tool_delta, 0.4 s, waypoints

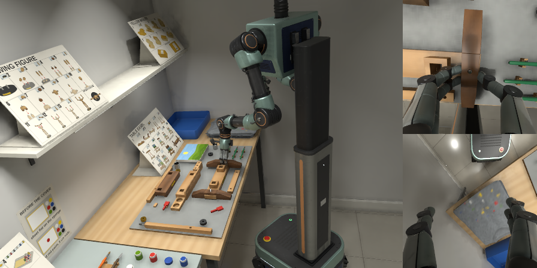R 285 758 2051, 0 100 0, -78 0 -63, 126, tips 0 -75 146, 12 74 147, -12 74 147. L -5 934 1601, -12 99 2, 29 1 96, 25, tips 0 21 145, 12 -21 146, -12 -21 146. Base. Camera 992, -6 42 90, 99 15 0

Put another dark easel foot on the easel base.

R501500500500500500500 L499500503500500500485t500484494i500513496m500513496 B500500500
